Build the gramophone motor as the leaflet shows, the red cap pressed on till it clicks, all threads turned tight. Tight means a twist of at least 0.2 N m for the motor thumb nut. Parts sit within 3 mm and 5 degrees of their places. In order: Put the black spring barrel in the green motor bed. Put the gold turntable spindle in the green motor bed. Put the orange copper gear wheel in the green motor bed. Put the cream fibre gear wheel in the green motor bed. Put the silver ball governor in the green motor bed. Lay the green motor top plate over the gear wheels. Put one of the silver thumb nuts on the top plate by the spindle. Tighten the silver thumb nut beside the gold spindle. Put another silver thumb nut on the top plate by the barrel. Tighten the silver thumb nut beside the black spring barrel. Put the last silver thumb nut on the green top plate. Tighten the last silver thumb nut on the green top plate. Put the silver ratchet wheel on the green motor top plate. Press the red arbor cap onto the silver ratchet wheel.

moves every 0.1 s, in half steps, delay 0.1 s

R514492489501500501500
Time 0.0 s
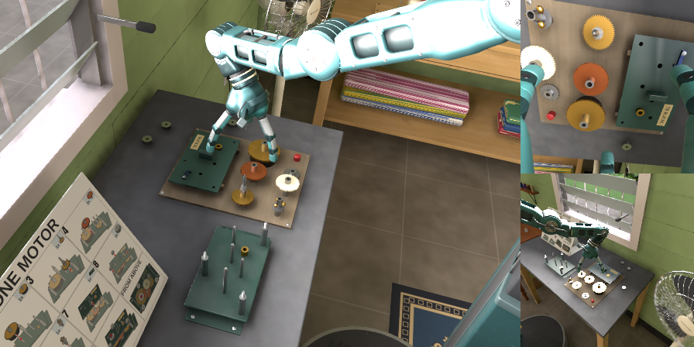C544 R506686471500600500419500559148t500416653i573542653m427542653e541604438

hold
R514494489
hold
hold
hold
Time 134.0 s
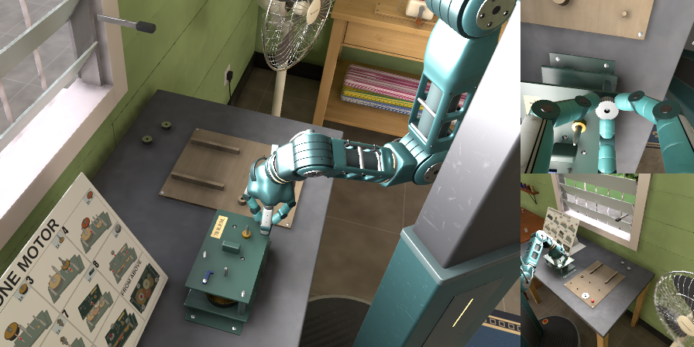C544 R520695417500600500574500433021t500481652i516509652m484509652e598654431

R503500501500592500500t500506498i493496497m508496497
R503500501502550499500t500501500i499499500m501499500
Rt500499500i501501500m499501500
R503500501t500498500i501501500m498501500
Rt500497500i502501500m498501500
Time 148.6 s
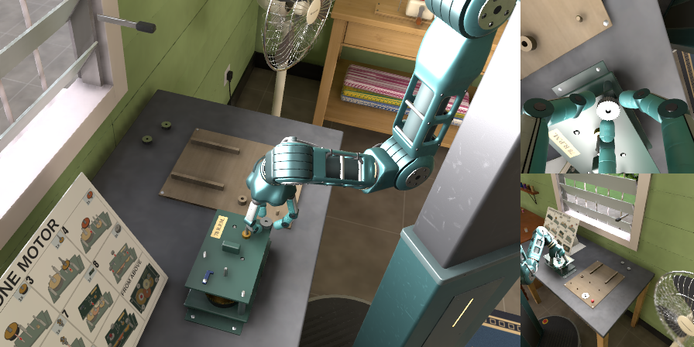C544 R519695417500600500531500405032t500475652i521512652m479512652e588654427

R503494501500494500500
R501484504500486500500t500498500i502501500m497501500
R497474511503478501500
R492466521503472501500t500498500
R482462537503466501500
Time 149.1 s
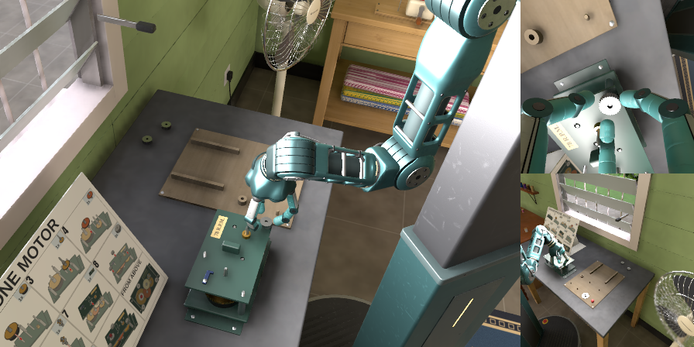C544 R519691418500600501540501408035t500474652i523513652m477513652e588654427

R471462553503464503500
R459470570504466505500
R452478580504468507500
R448482586504470507500
R448484588504474507500
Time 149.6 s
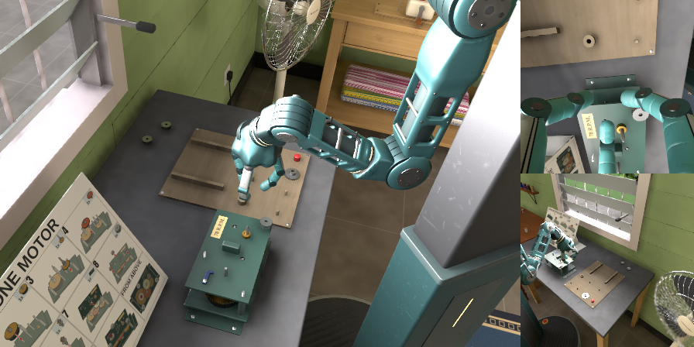C544 R509682433497600503566504425037t500473652i523513652m477514652e586654427

R447486590503480510500
R447486590503484510500
R448486588504486507500
R448486588504490507500
R448486588503494510500
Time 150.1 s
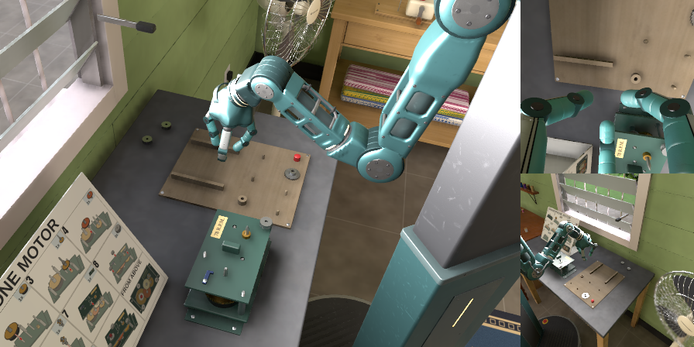C544 R494678457490599504579511439037t500473652i523513652m476514652e575653431

R448486588503498510500
R448486588502502508500
R450486587504504507500
R451490583504506507500
R457496575502508508500
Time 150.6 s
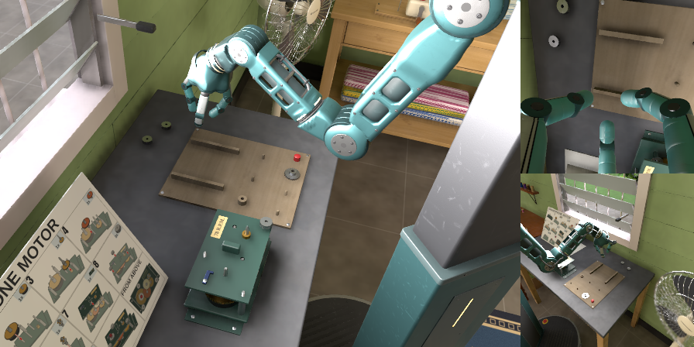C544 R479674481483598507579517441037t500473652i523513652m476514652e560648442

R469504554502506506500
R483510533501504504500
R494508514
hold
hold
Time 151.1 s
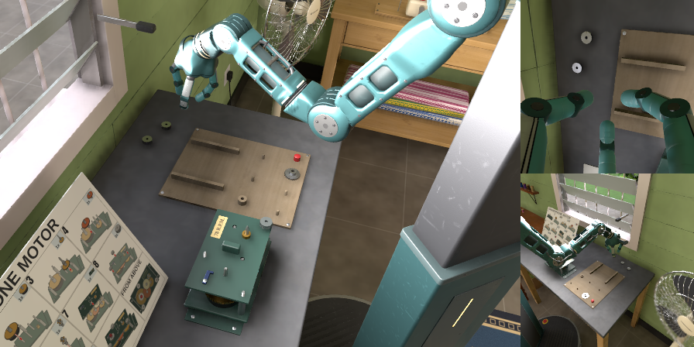C544 R471674494480598509576521438037t500473652i523513652m476514652e554644448

hold
hold
R503508501e480500498
R504520501e480512498
R504534501e480524498
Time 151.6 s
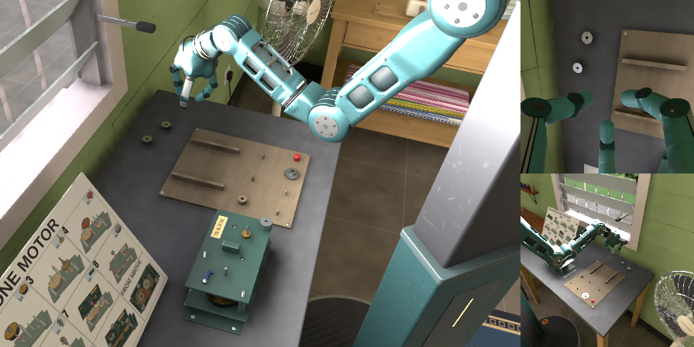C544 R470675493480598509575521438037t500473652i523513652m476514652e554645448

R503544501e482532497
R503554501e484536497
R503554501e484536497
R504546501e482534497
R504540501e482534497
